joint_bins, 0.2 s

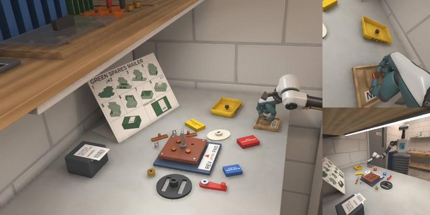R joints 5 35 102 3 -87 61, 433 -485 886, 0 0 -100, 55 -84 0, 7, tips 18 31 106, 18 62 108, 6 44 69, -10 40 61, -21 39 56. Torso joints 377. Base. Camera 625 840 1620, 18 -88 -45, -98 -16 -8

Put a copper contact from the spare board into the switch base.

129 131 132 131 123 129 12 128 128 128 128 128 128 128 128 128 128 128 128 128 129 128 128 128 128 128
